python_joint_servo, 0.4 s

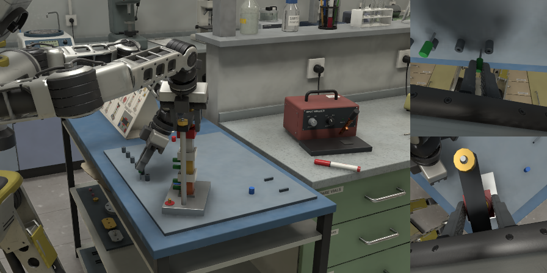R joints 101 10 -92 70 -70 74 -28, 503 63 222, 2 38 -92, 100 -5 0, 44. L joints 92 44 -111 97 -64 83 62, 354 184 55, -48 -12 -87, 26 -97 0, 10. Torso joints 431. Base. Camera 627 -1059 607, -6 94 -34, 100 7 0
right.servo_j([1.763, 0.180, -1.597, 1.229, -1.214, 1.294, -0.481])
right.gripper.move(0.044)
left.servo_j([1.600, 0.768, -1.936, 1.700, -1.112, 1.455, 1.079])
left.gripper.move(0.010)
torso.move(0.431)
base.move(0.000, 0.000, 0.000)

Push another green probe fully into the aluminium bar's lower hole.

right.servo_j([1.755, 0.175, -1.604, 1.225, -1.217, 1.293, -0.484])
right.gripper.move(0.035)
left.servo_j([1.618, 0.774, -1.927, 1.707, -1.099, 1.474, 1.085])
left.gripper.move(0.006)
